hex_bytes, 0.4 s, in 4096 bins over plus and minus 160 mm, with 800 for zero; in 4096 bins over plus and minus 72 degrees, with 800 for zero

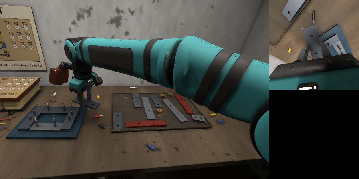R -187 353 506, -3 100 6, -36 5 -93, 40. Camera 465, 3 48 87, 100 -7 0

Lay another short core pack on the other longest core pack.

49CB548197F47D4661BB4
